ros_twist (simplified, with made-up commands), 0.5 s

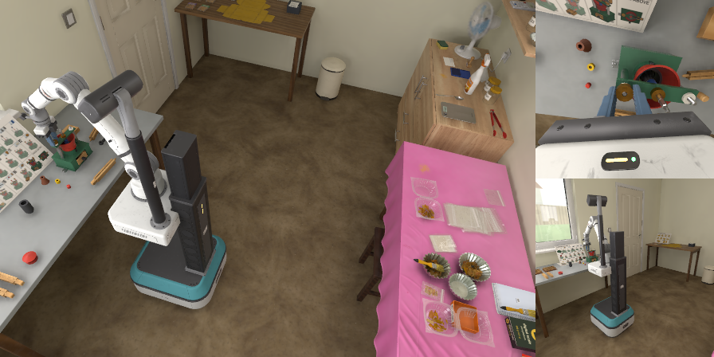R 607 -78 190, 0 0 -100, 24 -97 0, 27. Base. Camera -667 831 1441, 12 -63 -77, -96 -27 7

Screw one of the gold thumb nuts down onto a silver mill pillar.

twist: {linear: {x: 0.000, y: 0.000, z: 0.000}, angular: {x: 0.00, y: 0.00, z: 0.10}}
gripper: {position: 0.039}
cmd_vel: {linear: {x: 0.000, y: 0.000}, angular: {z: 0.000}}
